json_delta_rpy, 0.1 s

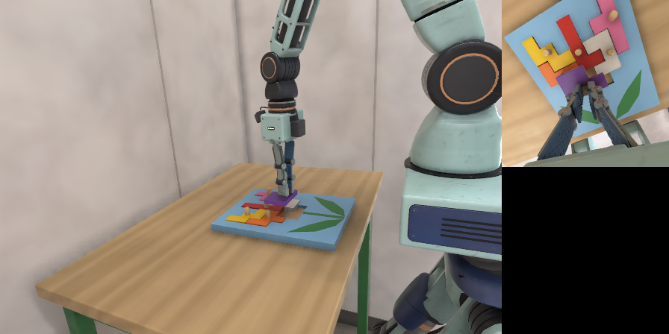R 367 -69 912, 0 1 -100, -19 -98 -1, 12. Base. Camera 80 633 1196, 46 -84 -29, -89 -45 -8

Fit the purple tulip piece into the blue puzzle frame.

{"arm": {"position": {"x": -5.0, "y": -3.8, "z": -8.0}, "rotation": {"roll": -0.3, "pitch": -0.3, "yaw": 0.8}, "grip": 0.05}}
